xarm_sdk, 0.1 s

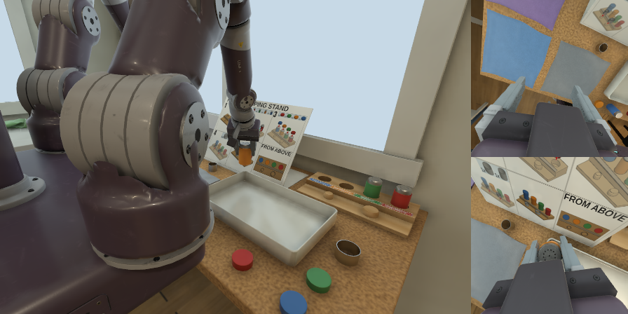R 512 81 130, 42 28 -86, 55 -83 0, 42. L 361 433 245, 8 2 -100, 18 -98 0, 94. Base. Camera -31 -401 393, 67 65 -37, 70 -71 2
right.set_servo_cartesian([511.7, 81.2, 130.4, 179.8, -30.3, 33.7])
right.set_gripper_position(380)
left.set_servo_cartesian([361.4, 433.3, 245.5, -179.9, -4.9, 10.2])
left.set_gripper_position(850)
base.move(0.0, 0.0, 0.0)

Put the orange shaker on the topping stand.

right.set_servo_cartesian([512.7, 38.4, 128.7, 179.7, -30.3, 31.2])
right.set_gripper_position(326)
left.set_servo_cartesian([361.0, 433.0, 245.5, -179.9, -4.9, 10.2])
